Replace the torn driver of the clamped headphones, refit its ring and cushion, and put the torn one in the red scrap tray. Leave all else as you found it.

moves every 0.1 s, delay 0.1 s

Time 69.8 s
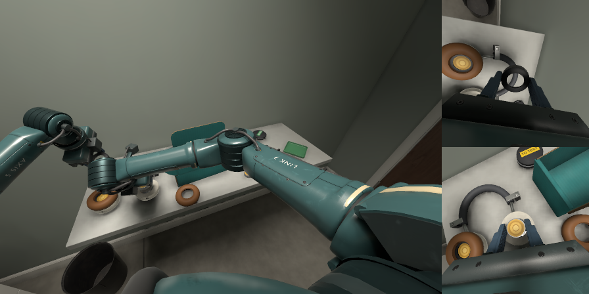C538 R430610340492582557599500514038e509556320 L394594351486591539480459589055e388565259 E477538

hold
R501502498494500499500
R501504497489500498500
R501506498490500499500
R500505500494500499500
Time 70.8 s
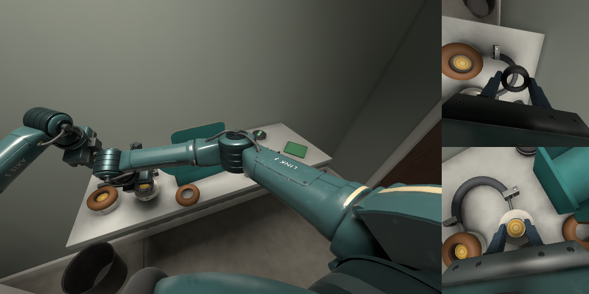C538 R430613341494589545599500514038e509557320 L394594351486591539480459589055e388565259 E477538

R500502500508500501500
R500503499509500501500
R500503499508500501500
hold
R500501499501500501500
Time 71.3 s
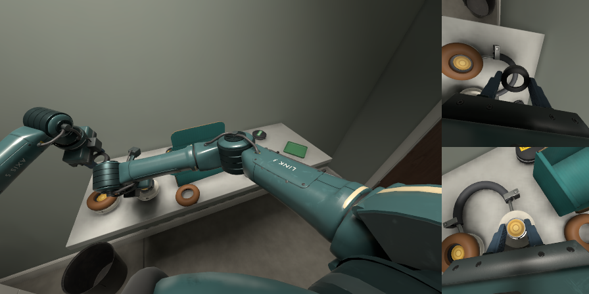C538 R430613341492582557599500514038e509558319 L394594351486591539480459589055e388565259 E477538

hold
R500501500500500500500
R500501500500500500518
hold
hold
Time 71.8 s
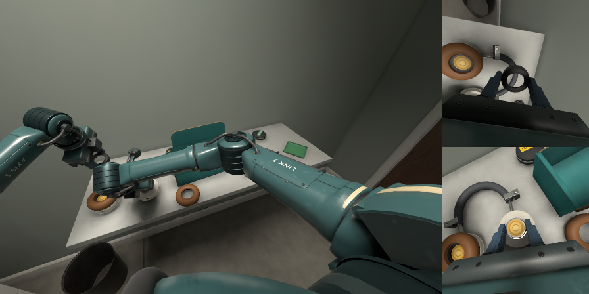C538 R430614341492582557599500514044e509558320 L394594351486591539480459589055e388565259 E477538

hold
R500498500
R501489499
R502480497500500499500
R510478485
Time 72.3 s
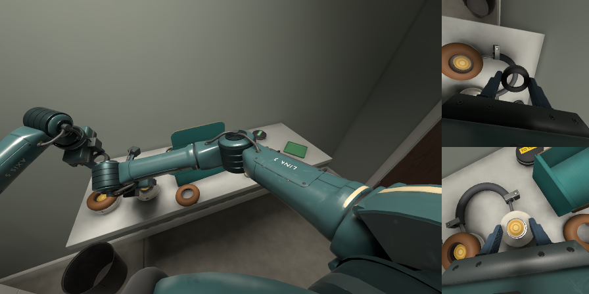C538 R431611340492582557599500514056e509557320 L394594351486591539480459589055e388565259 E477538

R520483473499500500500 L502501499499500500500
R535491477499499500500 L512504496497498498500
R546497490 L524508493493496496500
R552500501498500499500 L537513489489494495500
R553501507 L547516486487492494500
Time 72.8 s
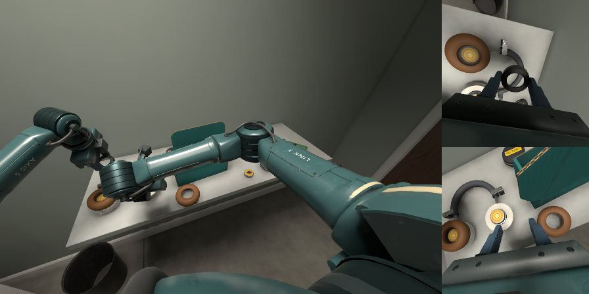C538 R446605332491582556599500516056e520554326 L400597349488594532475466591055e389565260 E477538

R553501511498500500500 L552518484486491493500
R552501513e553495510 L552518484485492492500
R551501514499500499500e552494506 L548519485486492492500
R551500514499500499500e553493502 L542519486488493493500
R551501514498499499500 L528520491492495496500
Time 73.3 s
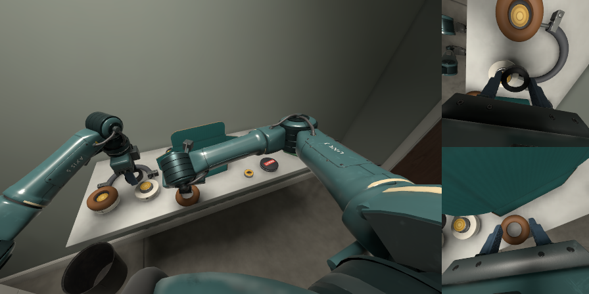C538 R477605339491584554599500516056e553552332 L428607339499600504458496591055e403571270 E477538

R550500515 L514518496496498498500
R549500517 L504512499
R548500518499500500500
R549501519
R548501520498499500500e550491476
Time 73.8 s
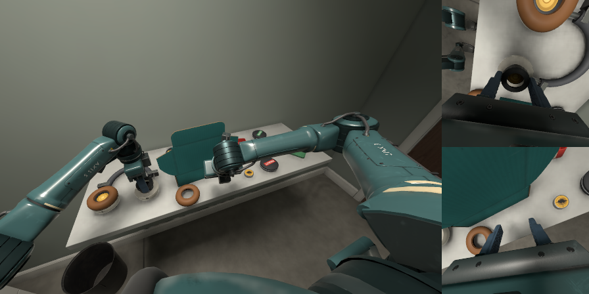C538 R503605348491585552599500517056e583550325 L432612338500600500456500590055e405573270 E477538

R546500523e544489475
R544500526499500499500 L500500500
R541504529499500499500
R536508529
R525516520
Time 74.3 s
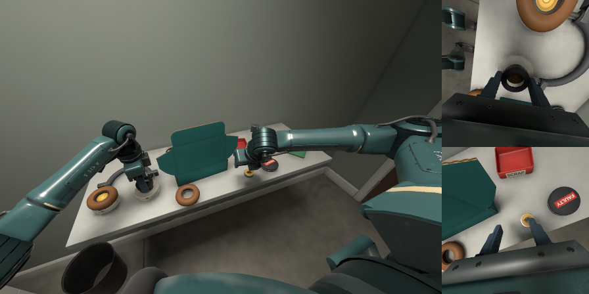C538 R526607362491586550598500518056e602546312 L432612338500600500456500590055e405573270 E477538

R512520509500500500500
R504514502
hold
R500500500500500500500
hold
L500501500
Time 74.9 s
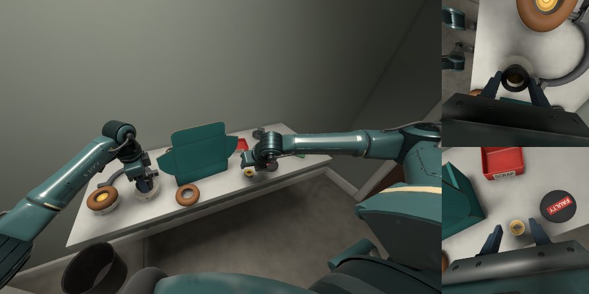C538 R529612364491586550598500518056e603547311 L432612338500600500456500590055e405573270 E477538

L500504500
R499500500 L500507500
L500507500
L500506500
L500505500
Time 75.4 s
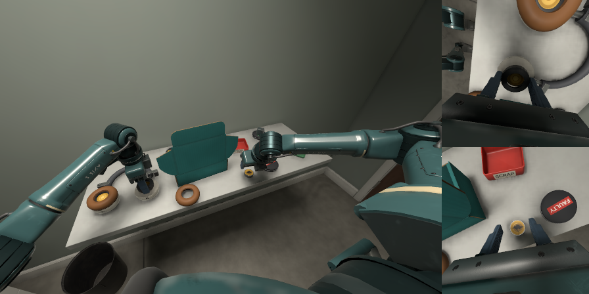C538 R529612364491586550598500518056e603547311 L432615338500600500456500590055e405574270 E477538

L500504500
hold
L500502500500503500500
L500502500500522500500
L500502500500542501500
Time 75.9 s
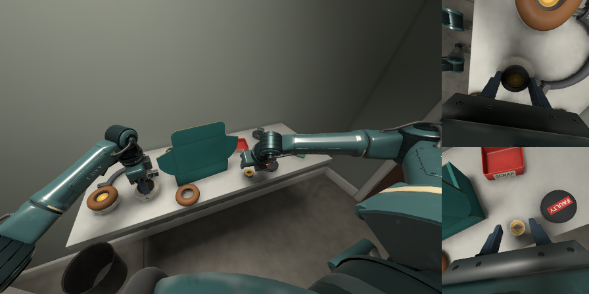C538 R529612364491586550598500518056e603548311 L432615339500600500461500592055e405574270 E477538

L500502499500552501500
L500502499500554501500
L500502499500555501500
L500502498500555501500
L500502498500555501500
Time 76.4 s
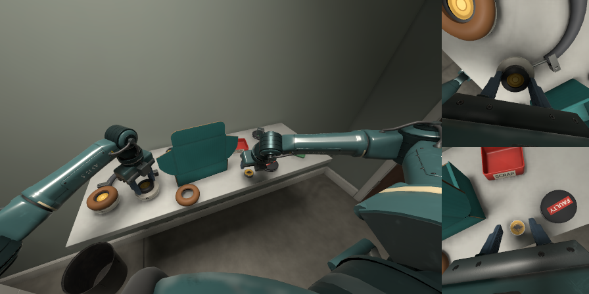C538 R529612364491586550598500518056e603548311 L432615338500600500551500586055e402570270 E477538

L501502498499555501500
L501502499499555501500
L501501499499555501500
L500501499499555501500
L500500499499555502500e500496501
